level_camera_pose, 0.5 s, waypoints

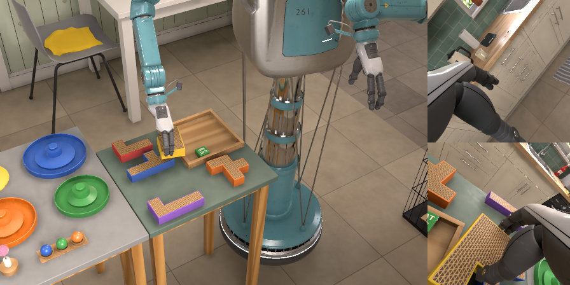R -138 1143 1301, -1 100 0, 26 0 -97, 73, tips 15 4 125, 21 92 126, 4 92 125. L 410 825 1151, 0 100 0, -31 0 95, 96, tips 15 12 123, 21 -106 124, 4 -106 125. Base. Camera 1237, 1 66 75, 100 -1 0
R466786575499600500526500403073t500500500i500500500m500500500 L603706538500600500469500595096t500500500i500500500m500500500 B500500500

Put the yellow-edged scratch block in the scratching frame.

R471786587500600500573500431058t501526498i499483500m500489499
